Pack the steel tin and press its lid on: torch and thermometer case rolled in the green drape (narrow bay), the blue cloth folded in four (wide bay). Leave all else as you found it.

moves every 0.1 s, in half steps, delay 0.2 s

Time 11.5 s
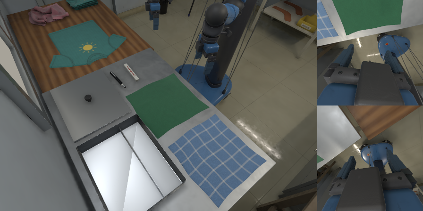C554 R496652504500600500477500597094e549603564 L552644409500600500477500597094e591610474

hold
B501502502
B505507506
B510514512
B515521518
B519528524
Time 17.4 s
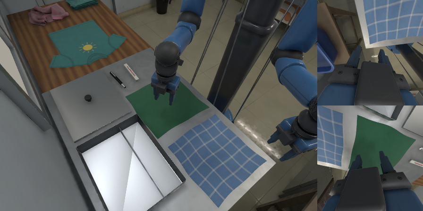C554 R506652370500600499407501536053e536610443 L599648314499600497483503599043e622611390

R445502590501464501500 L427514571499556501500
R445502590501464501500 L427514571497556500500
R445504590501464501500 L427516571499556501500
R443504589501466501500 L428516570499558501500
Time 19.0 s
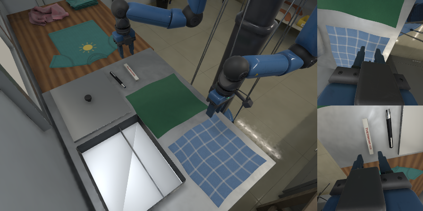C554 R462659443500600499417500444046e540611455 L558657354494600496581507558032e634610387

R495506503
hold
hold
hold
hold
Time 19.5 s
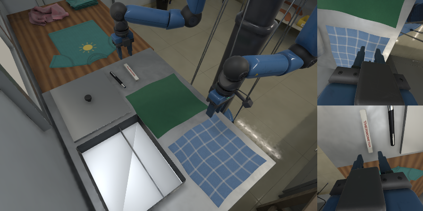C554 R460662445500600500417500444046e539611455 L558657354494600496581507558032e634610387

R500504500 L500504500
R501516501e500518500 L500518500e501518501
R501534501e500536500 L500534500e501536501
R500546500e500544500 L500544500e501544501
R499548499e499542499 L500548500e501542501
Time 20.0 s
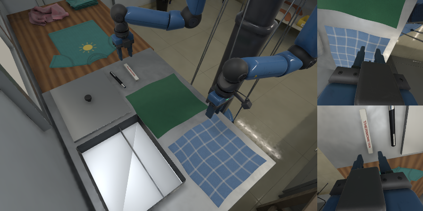C554 R460666445500600500417500444046e539615455 L558661354494600496581507558032e634613387

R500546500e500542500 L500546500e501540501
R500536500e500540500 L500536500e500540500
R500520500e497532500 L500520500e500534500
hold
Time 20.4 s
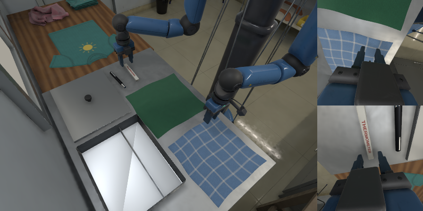C554 R460676445500600500417500444046e539624455 L558671354494600496581507558032e634622387

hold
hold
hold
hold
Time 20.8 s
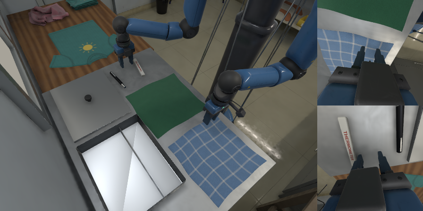C554 R460677445500600500417500444046e539626455 L558672354494600496581507558032e634624387

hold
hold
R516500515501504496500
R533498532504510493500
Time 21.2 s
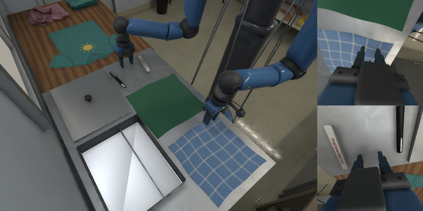C554 R460677445500600500417500444046e539626455 L558672354494600496581507558032e634624387

R547498547506514490500
R557500553508514488500
R550506546506514490500
R536516535505510491500
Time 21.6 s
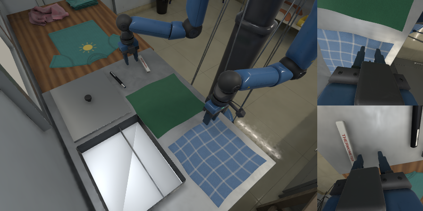C554 R469677454507600504412508452046e545626456 L558672354495600496581507558032e634624387

R520524520
R506528505501502499500
R500518500
hold
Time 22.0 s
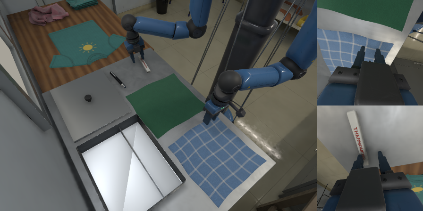C554 R475680459511599505411512457046e548626456 L558672354494600496581507558032e634624387

hold
hold
R500496500
R501484501
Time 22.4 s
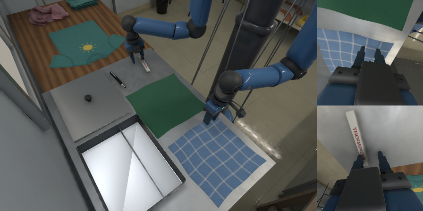C554 R475680459512599506411513457046e547626456 L558672354494600496581507558032e634624387

R512482513500498497500
R524494524502498494500
R520512520
R508524509
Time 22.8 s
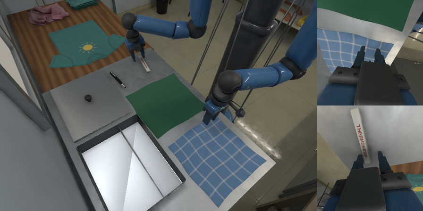C554 R477678462514599506411515457046e549626455 L558672354495600496581507558032e634624387

R503520503 L500500500
hold
hold
hold
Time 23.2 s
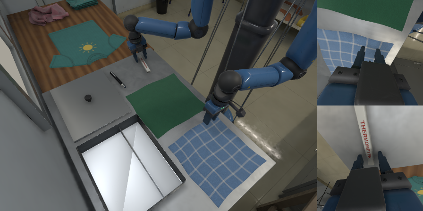C554 R478682463514599507411516457046e550626455 L558672354494600496581507558032e634624387

R500500500500500500460
R500500500500500500460
R500500500500500500460
hold
R500500500500500500468
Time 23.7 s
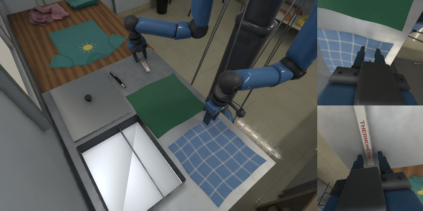C554 R478682463514599507411516457039e550626455 L558672354494600496581507558032e634624387

hold
hold
hold
hold
hold
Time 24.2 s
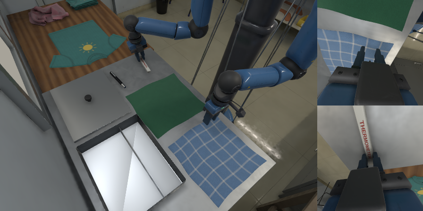C554 R478682463514599507411516457020e550626455 L558672354494600496581507558032e634624387

R499476492
R503456476500498500500
R517466448499494501500
R533484423497492503500
R541492408498490506500
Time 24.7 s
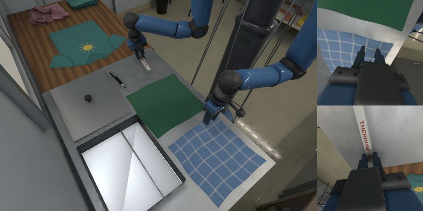C554 R480676457513599507412515455020e551625456 L558672354495600496581507558032e634624387

R545496406496490504500
R551500409496492504500
R554502412496494504500
R560500414493494505500
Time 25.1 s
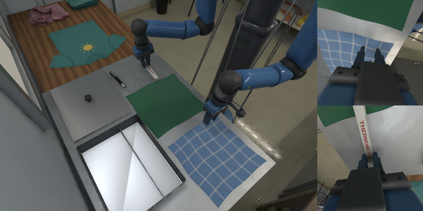C554 R490675438509599507415511449020e559624462 L558672354494600496581507558032e634624387

R564500418493494505500
R566500419493496505500
R570502421495496503500
R570502421495496503500
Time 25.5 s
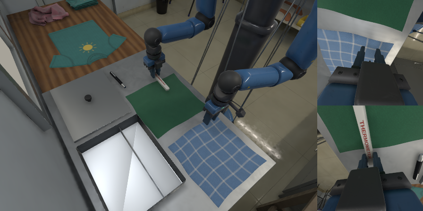C554 R503675420504600504417506445020e558623472 L558672354495600496581507558032e634624387

R569502422495496503500
R562508430495496503500
R553518440495496503500
R530528466
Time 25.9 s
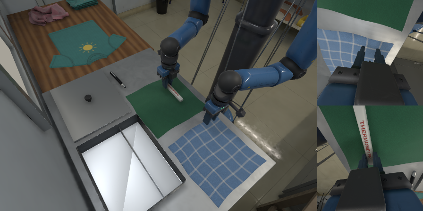C554 R518676403500600502419501442020e550623475 L558672354495600496581507558032e634624387

R509534487
R501524496
hold
R500500500
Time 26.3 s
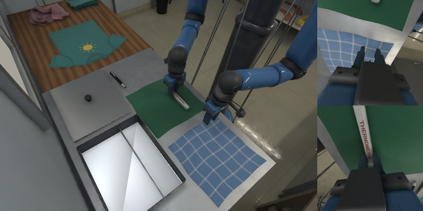C554 R522682399500600500419500441020e548624474 L558672354494600496581507558032e634624387

hold
R500500500500500500520
hold
hold
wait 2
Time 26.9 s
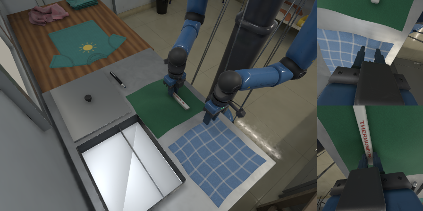C554 R522682399500600500419500441028e548624474 L558672354494600496581507558032e634624387

hold
R500496500
R495476503
R482458508
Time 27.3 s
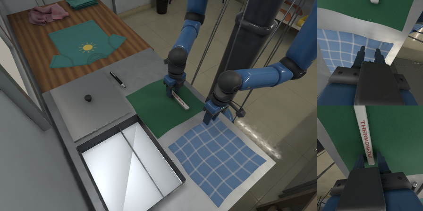C554 R522681399500600500419500441040e548624474 L558672354494600496581507558032e634624387

R450470520
R420490531500498500500
R406500537
R405502539500498500500
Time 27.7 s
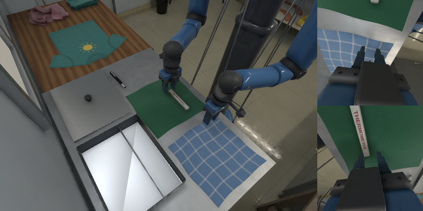C554 R511675403500600499420500441040e551624472 L558672354494600496581507558032e634624387

R405502539501496501500
R405502539
R403502537501498501500
R402502539
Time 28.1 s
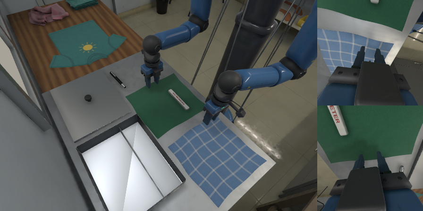C554 R491676411501600499421500439040e550625463 L558672354494600496581507558032e634624387

R402502539501498501500
R403502537501496501500
R403502537
R403502537500498503500
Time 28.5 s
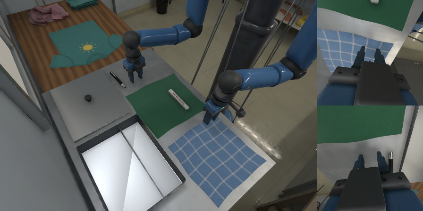C554 R470676419501600500422501438040e540626455 L558672354494600496581507558032e634624387

R406500537500498503500
R410500535501498501500
R427500529501498501500
R450500520
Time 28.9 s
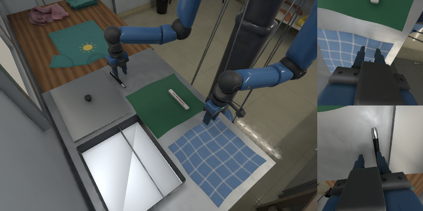C554 R449677427501600500423500436040e525624451 L558672354494600496581507558032e634624387

R475500510
hold
R500498500500500500500
hold
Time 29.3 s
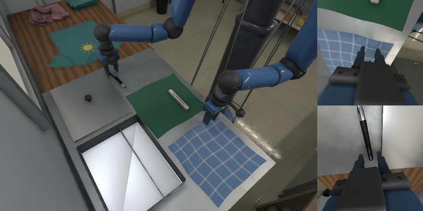C554 R442677430500600500423500436040e519623450 L558672354495600496581507558032e634624387

R500502500
R500512500
R503522500
R503524500
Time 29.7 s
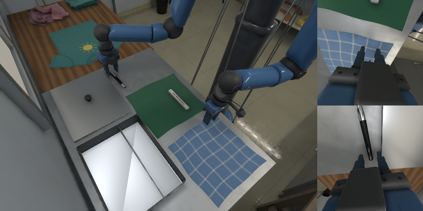C554 R442678430500600500423500436040e519623450 L558672354494600496581507558032e634624387

R500520500
R500512500
hold
hold
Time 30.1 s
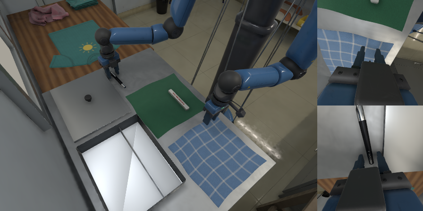C554 R442682430500600500423500436040e520623450 L558672354494600496581507558032e634624387

hold
R500500500500500500460
hold
hold
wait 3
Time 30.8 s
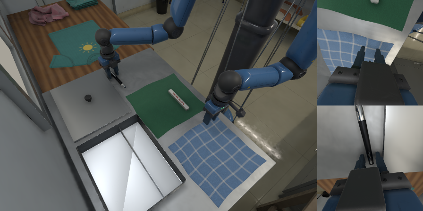C554 R442683430500600500423500436019e520623450 L558672354494600496581507558032e634624387

hold
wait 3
R500476500
R507456498
R535458488
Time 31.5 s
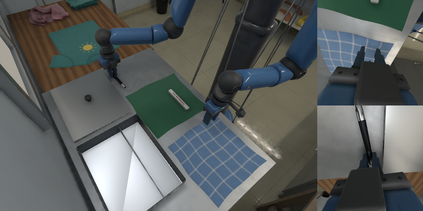C554 R443681430500600500423500436015e520623450 L558672354495600496581507558032e634624387

R567470476500502500500
R584484468
R593496464500502500500
R596500464499504499500
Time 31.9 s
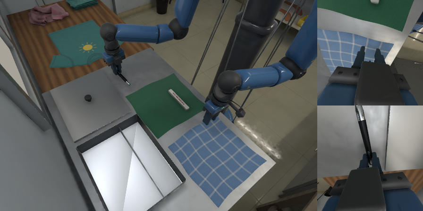C554 R455674425500600500423500437015e530625452 L558672354495600496581507558032e634624387

R594500466
R594500466500502497500
R596500464500502497500
R596500464499504499500
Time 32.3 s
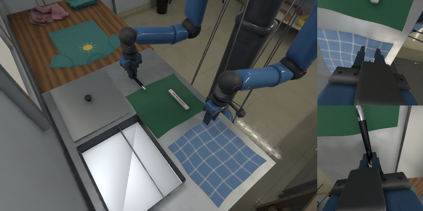C554 R476674418500600500421500438015e544626457 L558672354495600496581507558032e634624387

R596500464
R596500464500504500500
R591504466
R573518474499502499500
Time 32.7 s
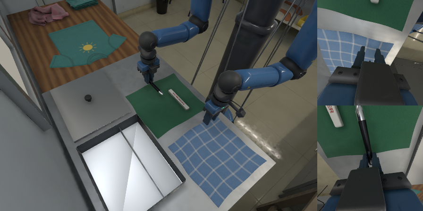C554 R497673410499600501420500440015e552625467 L558672354494600496581507558032e634624387

R552532487
R528538495
R511536499
R503520500
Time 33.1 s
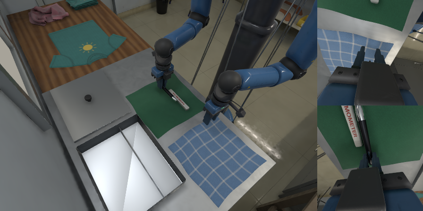C554 R509679407500600500419500441015e553623473 L558672354494600496581507558032e634624387

R501506501
hold
hold
R500498500500500500517
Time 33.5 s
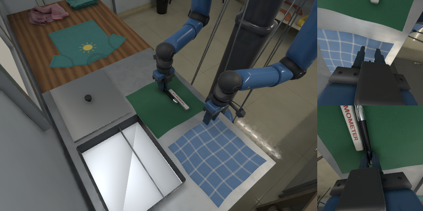C554 R509682407500600500419500441015e553623474 L558672354494600496581507558032e634624387

hold
hold
hold
R500496500
R504478504 L501500508
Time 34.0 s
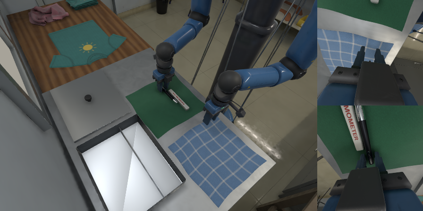C554 R509682407500600500419500441032e553623474 L558672354494600496581507558032e634624387

R511462515 L499502523
R528472538 L496506553501500499500
R546490559 L494512585504500496500
R555498570 L494514601505500494500
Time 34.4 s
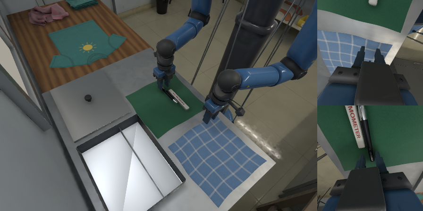C554 R511677409500600500419500441032e556622478 L558673357495600496581507559032e636624386

R553502570 L494516601504500496500
R545512561 L494522588504500496500
R537522546 L494532570
R520532526 L497538540504500498500
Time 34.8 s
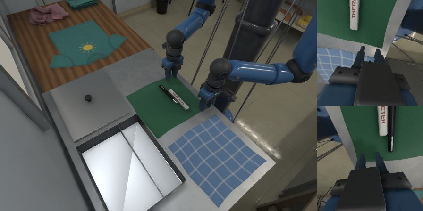C554 R523677424500600500419500441032e564614494 L557676379499600498581502558032e637624381

R506536508 L499538513
R500522500 L500524500
hold
R500504500
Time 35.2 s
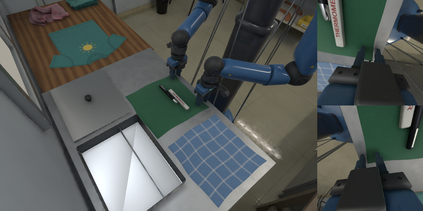C554 R526683429500600500419500441031e565612498 L556683386500600500581501559032e636624379

hold
R500504500501500499468 L501506499501500499468
R497504497 L497506497
R494504495 L494506495
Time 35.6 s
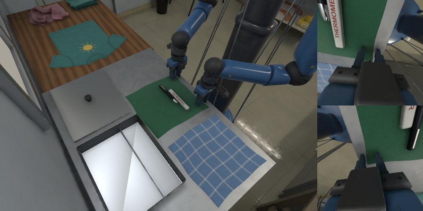C554 R526683429499600500419499441032e565612498 L556683386499600500581501559032e636624379

R493504493 L493506493
R493504496 L494506495
R493504496 L497506495
R494504495 L497506495
